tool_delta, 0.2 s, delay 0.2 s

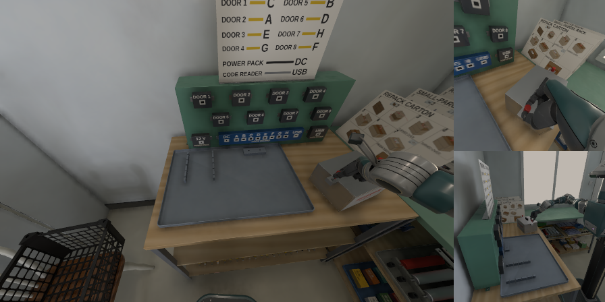R 391 422 329, -23 92 32, 82 0 58, 3, tips 16 35 124, 15 61 126, 7 44 65, -10 42 57, -22 42 52. Base. Camera 581, 0 69 73, 100 0 0

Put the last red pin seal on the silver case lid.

R501501507500500500497t501508498i501492498m500500500r500500499l500500500 B500500500
